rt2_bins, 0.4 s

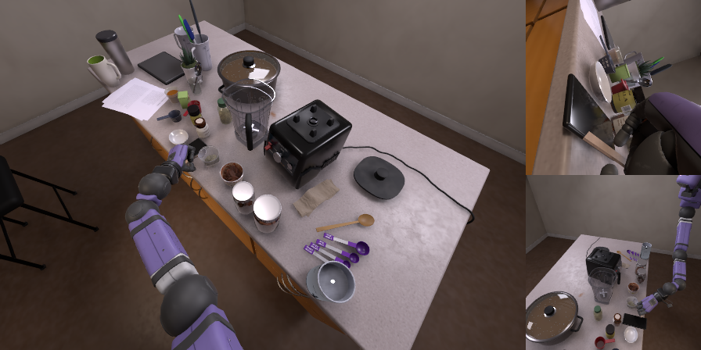R 758 74 26, 27 -51 -81, 95 1 31, 8, tips 17 29 104, 18 66 105, 6 36 87, -9 31 78, -18 32 70. Base. Camera 263 -24 638, 47 -18 -86, -36 -93 0

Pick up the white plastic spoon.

0 128 129 127 128 128 126 234 128 128 128 128 128 128 128 128 128 128 128 128 128 128 128 128 128 128
